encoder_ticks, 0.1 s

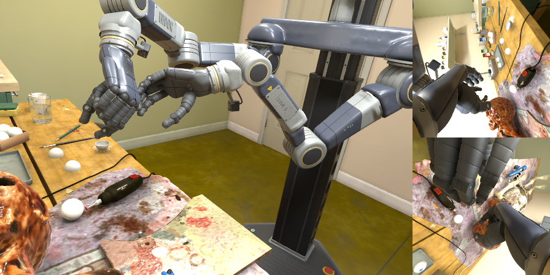R joints 19 96 -63 35 82 -81 -97, 726 -205 984, 57 -31 -76, -7 91 -42, 14, tips 15 26 124, 15 67 125, 6 43 74, -10 40 66, -21 39 60. L joints -45 55 12 79 -2 -62 -71, 607 -175 985, 85 -1 -53, -8 99 -14, 56, tips 15 -11 124, 21 -82 125, 4 -83 125, -12 -83 122, -27 -85 109. Torso joints 449. Camera 991 232 1175, -76 -53 -38, -60 79 10
2262,3138,1328,2444,2979,1127,947,14,15,26,124,15,67,125,6,43,74,-10,40,66,-21,39,60,1532,2668,2186,2942,2022,1342,1236,56,15,-11,124,21,-82,125,4,-83,125,-12,-83,122,-27,-85,109,449

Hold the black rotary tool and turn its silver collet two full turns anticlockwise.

2258,3144,1331,2436,2978,1122,945,14,15,26,124,15,67,125,6,43,74,-10,40,66,-21,39,60,1533,2676,2185,2940,2020,1335,1237,56,15,-12,124,21,-82,125,4,-83,125,-12,-83,122,-27,-85,109,424
